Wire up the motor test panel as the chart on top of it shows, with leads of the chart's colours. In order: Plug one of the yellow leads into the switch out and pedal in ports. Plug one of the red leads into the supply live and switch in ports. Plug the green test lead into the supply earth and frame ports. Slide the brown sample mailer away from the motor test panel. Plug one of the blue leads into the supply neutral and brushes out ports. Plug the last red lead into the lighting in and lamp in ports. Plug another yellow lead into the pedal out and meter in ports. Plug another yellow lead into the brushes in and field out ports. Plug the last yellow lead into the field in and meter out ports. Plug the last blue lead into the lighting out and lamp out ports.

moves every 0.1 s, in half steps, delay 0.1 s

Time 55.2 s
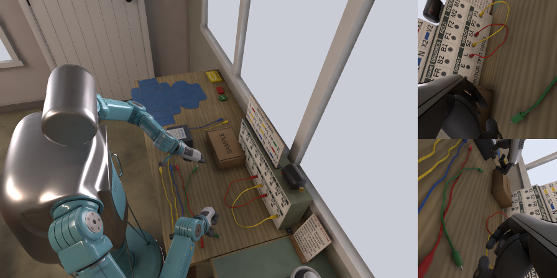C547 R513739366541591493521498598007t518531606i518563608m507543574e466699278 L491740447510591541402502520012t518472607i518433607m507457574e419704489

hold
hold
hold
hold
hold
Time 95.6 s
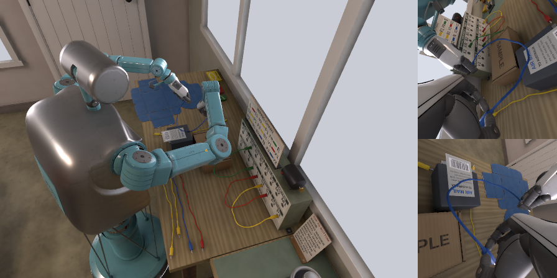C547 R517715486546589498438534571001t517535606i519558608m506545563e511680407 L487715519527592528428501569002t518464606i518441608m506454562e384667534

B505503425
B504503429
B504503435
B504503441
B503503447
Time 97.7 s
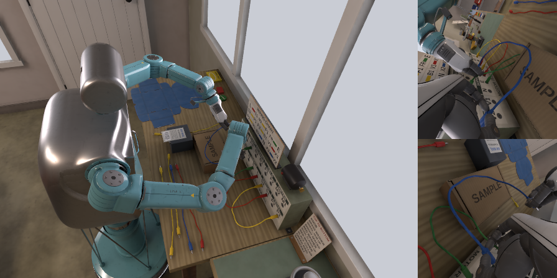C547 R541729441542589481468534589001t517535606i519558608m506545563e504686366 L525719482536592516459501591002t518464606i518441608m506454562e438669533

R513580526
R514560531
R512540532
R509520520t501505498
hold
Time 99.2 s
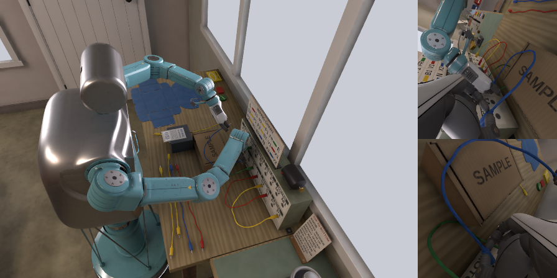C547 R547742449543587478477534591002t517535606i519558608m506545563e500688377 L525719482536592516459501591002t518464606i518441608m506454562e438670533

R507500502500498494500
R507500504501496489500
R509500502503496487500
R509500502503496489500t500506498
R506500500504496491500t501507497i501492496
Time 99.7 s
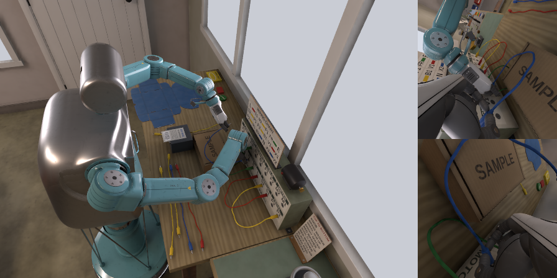C547 R549742450551584481477535591002t518535606i519558608m506545563e500689376 L525719482536592516459501591002t518464606i518441608m506454562e438670533

R504500501t501509496i501491495
Rt501510495
Rt501511495i502489494
Rt501512494i502488493
R502500500t500511495i501490494m500500501
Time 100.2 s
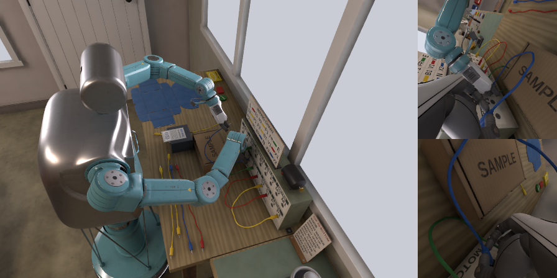C547 R550742450553583482476534591001t519535606i520557608m506545563e500690375 L525719482536592516459501591002t518464606i518441608m506454562e438669533

R502504500500502500500t500505497i499495496m500499505
R504506499t500499500i499502499m500498508
R504506499t499497501i498505500m500500506
R502504500t499497501i499505500m500500508
Rt499497500i499504500m500500507
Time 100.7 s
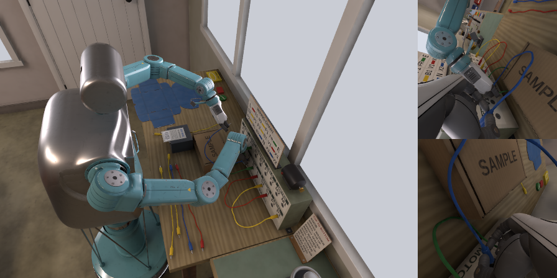C547 R550743450553583482477534591005t518532607i518562608m506544571e499690375 L525719482536592516459501591002t518464606i518441608m506454562e438669533

Rt500499500i500501500m500501506
Ri500499500m500501503
hold
Rt500505500i500495500m500500498
hold
Ri501495500m500499498
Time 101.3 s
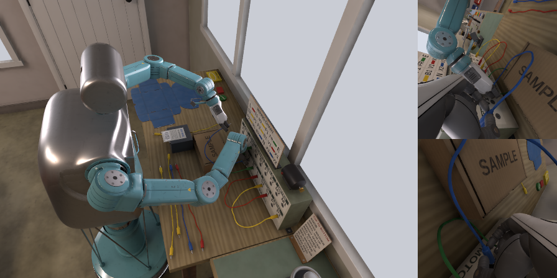C547 R550743450553583482477534591004t518533607i518560608m506544576e499690375 L525719482536592516459501591002t518464606i518441608m506454562e438670533

Rt500498499i500499499
R500502498t501503497i501495497m500500498
Rt501508495i502491495m500500497
Rt501511494i502489494m500500497
R500500500t501511495m500500497
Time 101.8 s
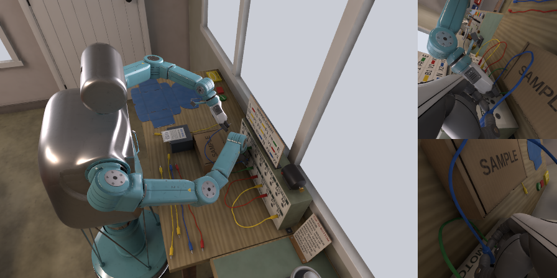C547 R550744449553583482477534591000t518535605i519557607m506544572e499690375 L525719482536592516459501591002t518464606i518441608m506454562e438670533

Rm500500497
Ri502490495m500500497
Rm500500497
Rt501512494i502488494m500500497
R504498501500496500500t502517490i503483490m500500497
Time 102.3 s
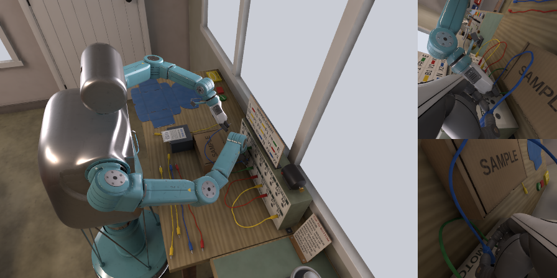C547 R550744449553583482477534591000t518536606i519557607m507544568e499690375 L525719482536592516459501591002t518464606i518441608m506454562e438670533

R509498502500494502500t503518489i504483489m500500497
R515496502500494502500i504483489m500500497
R517496504t502518490
R521496503m500501498
R525496502500500498500
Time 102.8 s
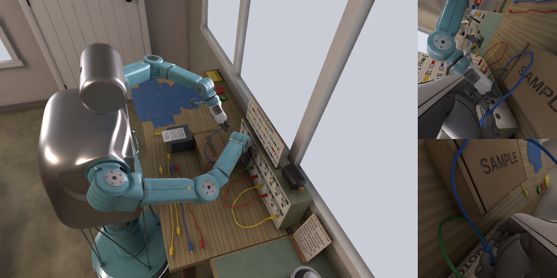C547 R551744450552584484473534590000t519536605i519557607m507544564e499689377 L525719482536592516459501591002t518464606i518441608m506454562e438669533

R525496500
R524494498 L502502501500500502500
R526494498
hold
hold
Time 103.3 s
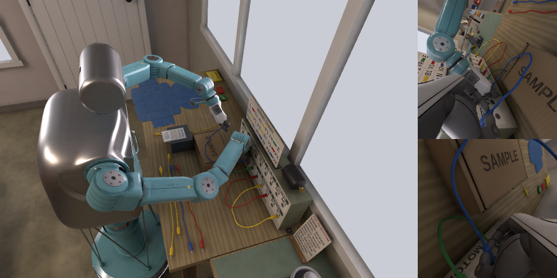C547 R552744450553583484473535590000t519536604i519557607m507545563e499689377 L524719482535592516458500591002t518464606i518441608m506454562e438669533

R520496497t501516492i504484490
R514496499t500508497i502492495m500499504
R510498499t499497502i500504499m500499509
R504500499t498493502i499509501m500501508 L502502500
R496498499499500502500t498491502i498510501m500500506
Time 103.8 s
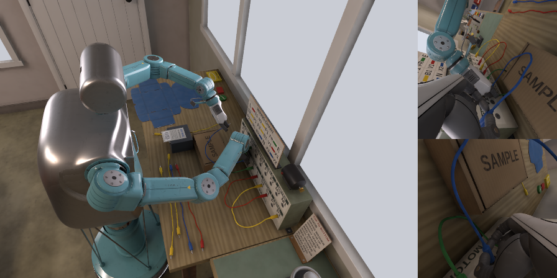C547 R552744450554583484473535590005t519533606i519561607m507544570e499689377 L525719482535592516458500591002t518464606i518441608m506454562e439669533

R485492498t498491502m499500505
R470482495500500506500t498494500i499502500m499499504
R452476491499500511500t499497500m500500502
R439472487496500516500t500501499i500499500m501500500 Lt499496498i501506496
R431472480493500520500t501503499m500500499e508496473
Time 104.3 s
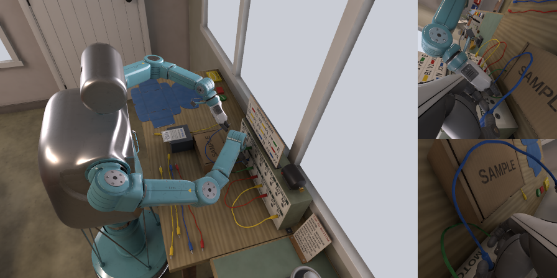C547 R544740449549585483471534589016t516524607i517567608m506544575e500690372 L525719482535592516459500591002t518464606i518441608m506454562e439669533

R422470476492500527500
R413468474491502531500
R403472469493506529500t500501500
R400478461493510522500 L501500498i501504499
R399488451498520507500 L506496482502500500500
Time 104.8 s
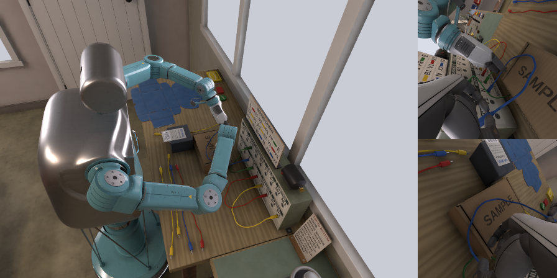C547 R521732441529593476466533588013t517527606i517567607m506543574e501692364 L525719482535592516459500591002t517465607i519442606m506454562e439669532

R405498443500528494500 L513494462504500501500
R424502435503534487500 L522492439507500502500
R449502428504534484500 L528490423509500502500
R482498420504534483500 L532488416509500502500
R509494411504536483500 L532488416509500502500
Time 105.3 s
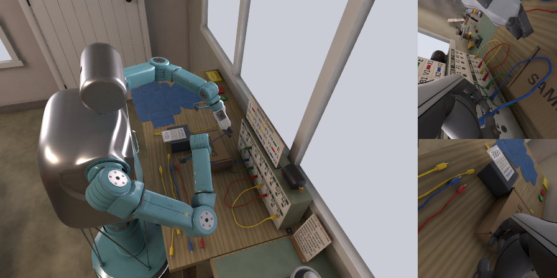C547 R502731424530591471493532594012t517528606i517567607m506543574e496700346 L530717469534592521459495591002t517465607i519442607m506454562e451669523

R532490405502536483500 L530488414509500502500e562484437
R546488404502534483500 L530490414509500502500e559482431
R548494405504534483500 L532494414509500502500e553488425
R543504409503534481500 L532502416509500502500t501494497e547494418
R531530418503534481500 L531520426508500500500e540502420
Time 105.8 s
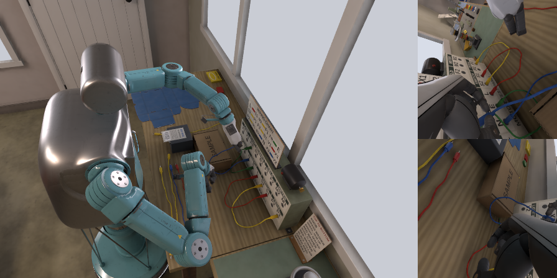C547 R512729399534587464529527592012t517528606i517567607m506543574e491697322 L539715446531591528459486590002t517465607i519442607m506454562e467666504

R520552431504534483500 L533536442506500500500
R508560451502528485500 L534536471t502492496i501505497
R502552468501520489500 L533522494t501494497i500504498
R499532486500510494500 L522510505
hold
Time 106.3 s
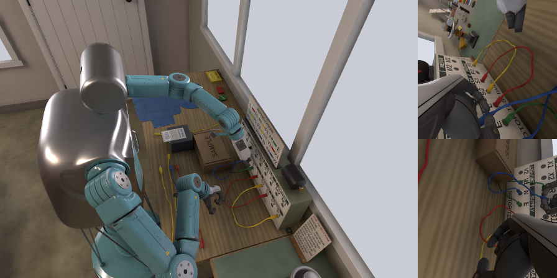C547 R516742385535584458554519582012t517528606i517567607m506543574e481700313 L548722437531590531459483589002t517465607i518442607m506454562e472668491

hold
Lt501494497
hold
R500500500
L498502500499504504500
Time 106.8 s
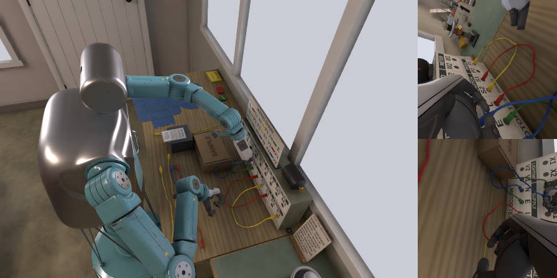C547 R516742385536583458554519582012t517528606i517567607m506543574e481700313 L548722437531590531459483590002t518465607i518442607m506454562e472668491

L498504500497510513500
L498504500494512518500
L496506499494512518500
L496504501495510512500
hold
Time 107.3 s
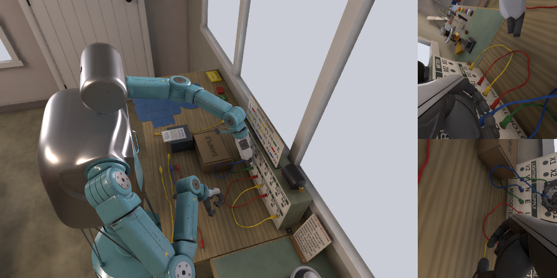C547 R516742385536583458554519582012t517528606i517567607m506543574e481700313 L547723437522594525469482593002t518465607i518442607m506454562e473669488

L500500500
hold
hold
L502498500499498504500t501495497i500503498
L504496501498498509500i500502499m500501501
L504494501498498515500t501496498
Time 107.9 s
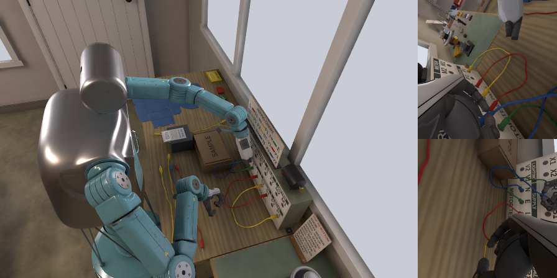C547 R516742385536583458554519582012t517528606i517567607m506543574e481700313 L547723437520595524470483594002t518465607i518441607m506455562e473669486

L506494500495496520500m500501502
L506494499495496520500m500500502e511482454
L504496499496498516500m500500502
L502496500498498509500t500498499i500502499
Lm500500502
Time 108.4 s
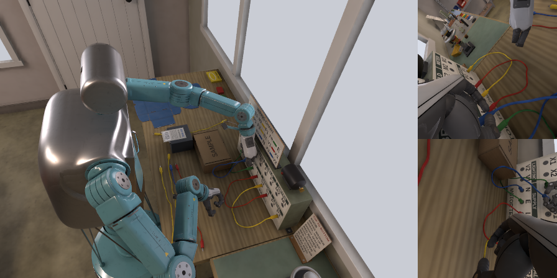C547 R516742385536583458554519582012t517528606i517567607m506543574e481700313 L547722437504598520471482594001t518464606i518441608m506456565e475666476

hold
L500500502500500500500
hold
hold
L502502500t500496498i500503498
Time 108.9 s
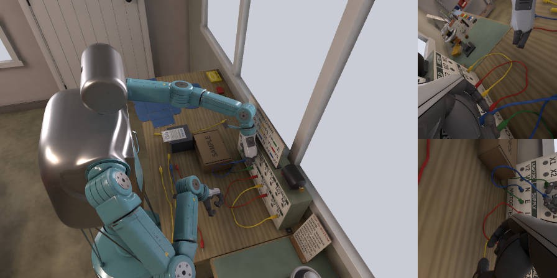C547 R516742385536583458554519582012t517528606i517567607m506543574e481700313 L547722437504598520470482594001t518464607i518441608m506456567e476666476

L502504500m500500499
L502506500i501504498m500500498
L502506501m500500497
L502506501t501496498
L502504501
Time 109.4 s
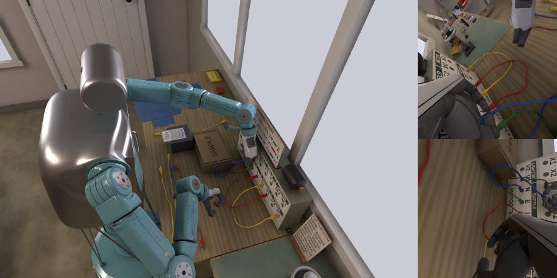C547 R516742385536583458554519582012t517528606i517567607m506543574e481700313 L548723437504598520470482594001t518464606i519441607m506456564e476666474

L502502501
L504500501
L504498501
L504496501
L504496501
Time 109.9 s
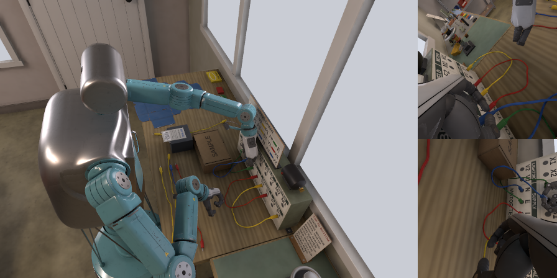C547 R516742385536583458554519582012t517528606i517567607m506543574e481700313 L549723438504598520470482594001t518464607i519441607m506456564e476666472

hold
hold
hold
hold
hold
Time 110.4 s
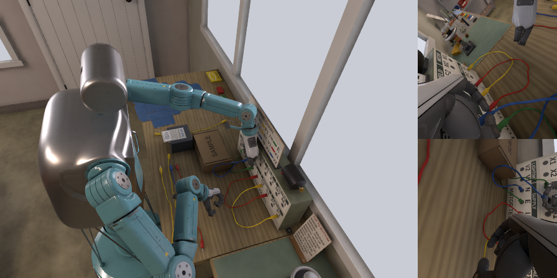C547 R516742385536583458554519582012t517528606i517567607m506543574e481700313 L549723438504598520470482594001t518464607i519441607m506456564e476665471

L500498502
L502498501
L505496503
L506494500
hold
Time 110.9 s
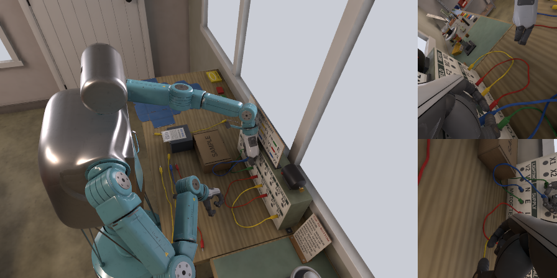C547 R516742385536583458554519582012t517528606i517567607m506543574e481700313 L550722438504598520470482594000t519461605i519444606m506456564e476664469

Lt499497499m500499499
Lt499497499i500502500
Lt499500502i500502502m500501511
Lt500499502i500502502
Lt500498501i500503501
Lt500498499i500502499
